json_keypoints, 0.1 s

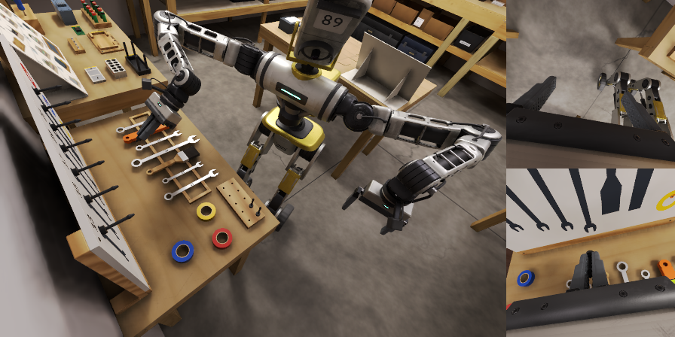R 492 -281 226, 75 -20 -63, -26 -97 0, 7. L 286 392 211, 0 0 -100, 0 -100 0, 110. Base. Camera 752 215 760, -56 -25 -79, -57 81 16
{"right": {"points": [401.7, -257.3, 301.6, 495.4, -268.2, 226.2, 488.5, -294.1, 226.1]}, "left": {"points": [285.8, 391.8, 331.5, 285.8, 326.5, 211.6, 285.7, 456.5, 211.4]}, "base": [0.0, 0.0, 0.000]}

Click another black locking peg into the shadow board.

{"right": {"points": [402.6, -320.9, 311.2, 504.8, -338.5, 250.0, 499.5, -357.8, 249.9]}, "left": {"points": [285.7, 391.7, 331.6, 285.8, 326.5, 211.7, 285.6, 456.5, 211.5]}, "base": [0.2, 0.0, 0.000]}
